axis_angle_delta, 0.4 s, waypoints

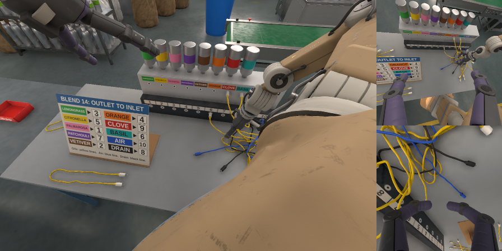R 219 -468 151, 24 3 -97, -17 99 -1, 26, tips 0 -22 130, 0 21 131. L 365 -166 555, 11 -57 -82, -83 -51 25, 126, tips 0 75 146, 0 -74 147. Base. Head -45 52. Camera 67 -57 706, 43 -43 -79, -71 -71 0

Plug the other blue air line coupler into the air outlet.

right position: 5.9 9.6 -1.4; rotation: 0.05 -0.11 0.99 26.5; gripper: 2.6; thumb: 0.0 0.0 0.0; index: 0.0 0.0 0.0
left position: 0.0 0.0 0.0; rotation: -0.96 -0.17 -0.24 0.1
base: 0.0 0.0 0.0
